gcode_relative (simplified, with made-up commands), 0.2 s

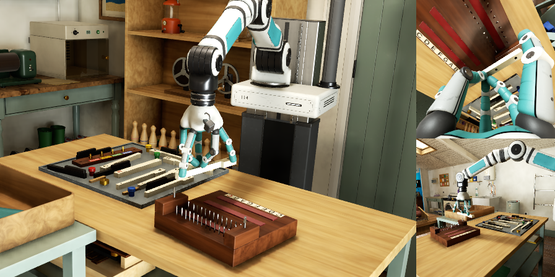R 756 91 962, 0 1 -100, -28 -96 -1, 3, tips 0 -8 144, 89 -29 145, 6 8 144, -6 8 144, -90 -29 145. Base. Camera 1834 652 1358, -86 -43 -26, -46 89 5

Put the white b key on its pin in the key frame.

G91 G1 X-0.4 Y-0.1 Z0.3 A0.0 B0.0 C0.0 S8.9
M100 (base) 16.7 21.8 0.0
